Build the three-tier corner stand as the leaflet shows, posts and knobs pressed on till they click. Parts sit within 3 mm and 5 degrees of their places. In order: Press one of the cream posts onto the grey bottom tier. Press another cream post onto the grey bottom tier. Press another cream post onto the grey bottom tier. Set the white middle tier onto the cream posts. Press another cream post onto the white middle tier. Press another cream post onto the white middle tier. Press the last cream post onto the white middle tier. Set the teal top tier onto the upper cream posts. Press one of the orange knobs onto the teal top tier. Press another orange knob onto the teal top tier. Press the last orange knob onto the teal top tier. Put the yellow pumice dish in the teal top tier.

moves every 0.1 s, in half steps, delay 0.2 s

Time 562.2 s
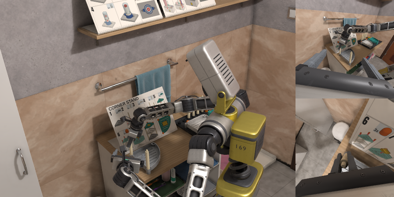C528 R457770614464593507518500598017e543722638 L466721533506524597598518490110e521742453

hold
hold
R500518502
R502504502
R502500500
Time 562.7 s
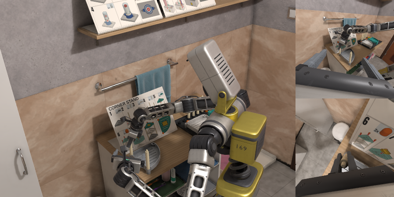C528 R457770614464593507518500598017e543723638 L467721533505524597598518490110e521742453

R502500500500500498520
hold
hold
hold
R502496500
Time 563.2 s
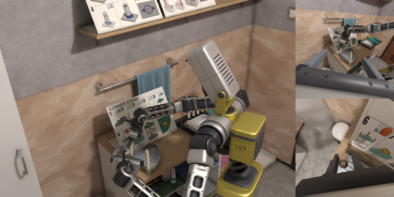C528 R457770614464593507518500598037e543723638 L466721533506524597598517490110e521742453

R516486497500504500500
R532474496500508500500
R555460502500512500500
R573450511500514498500
R583456532500516498500
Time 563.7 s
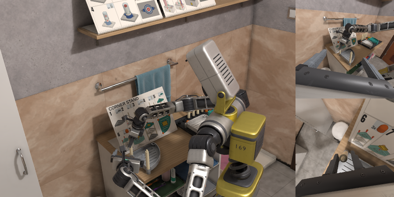C528 R460767614464593508521500598037e545722641 L466721533506524597598517490110e521742453

R583466552500518498500
R581480569500518498500
R577488576498516498497
R575492580498516498500
R574490582500516498500
